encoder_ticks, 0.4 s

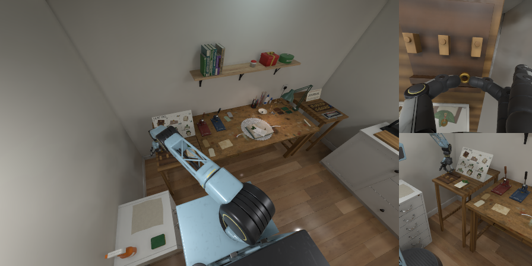R joints -24 94 -7 40 9 46 -71, 859 321 896, 1 0 -100, 0 100 0, 16, tips 0 -22 158, 30 113 167, 0 17 160, -30 106 171. Torso joints 894. Base. Camera 15 180 2043, 63 -20 -75, -30 -95 0
1770,3115,1968,2501,2155,2576,1236,16,0,-22,158,30,113,167,0,17,160,-30,106,171,894,0,0,2048

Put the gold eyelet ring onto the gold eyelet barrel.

1805,3047,1978,2630,2147,2523,1191,1,0,-19,157,30,113,167,0,13,158,-30,107,170,894,0,0,2048
